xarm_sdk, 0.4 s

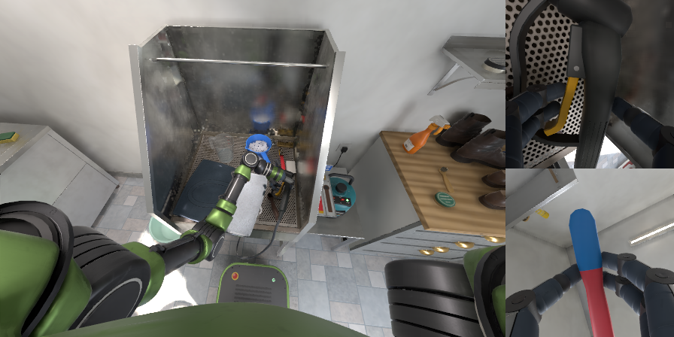R 159 -674 940, 61 -11 78, -24 92 32, 13, tips 0 -14 144, 12 17 146, -12 15 146. L 513 -120 922, -6 -54 -84, -20 -82 54, 47, tips 0 29 144, 12 -32 146, -12 -37 147. Base. Head 5 55. Camera 105 4 1650, 57 5 -82, 9 -100 0
right.set_servo_cartesian([159.4, -673.8, 939.7, 22.0, 32.5, 27.0])
right.set_gripper_position(89)
right.move_thumb(0.0, -14.3, 144.2)
right.move_index(11.5, 17.0, 146.0)
right.move_middle(-11.5, 15.0, 146.0)
left.set_servo_cartesian([512.6, -119.7, 922.2, 147.5, -3.4, -11.8])
left.set_gripper_position(314)
left.move_thumb(0.0, 29.2, 143.8)
left.move_index(11.5, -31.8, 145.9)
left.move_middle(-11.5, -37.2, 146.6)
base.move(0.0, 0.0, 0.0)
head.move(4.9, 55.0)

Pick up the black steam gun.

right.set_servo_cartesian([159.3, -674.6, 939.1, 22.1, 32.4, 27.0])
right.set_gripper_position(1)
right.move_thumb(0.0, 2.2, 137.7)
right.move_index(11.5, 0.0, 138.9)
right.move_middle(-11.5, 0.0, 139.9)
left.set_servo_cartesian([526.9, -120.7, 983.5, 119.6, 1.5, 3.9])
left.set_gripper_position(213)
left.move_thumb(0.0, 2.1, 133.9)
left.move_index(11.5, -6.6, 139.0)
left.move_middle(-11.5, -14.7, 141.8)
base.move(0.0, -0.1, 0.0)
head.move(4.8, 55.0)
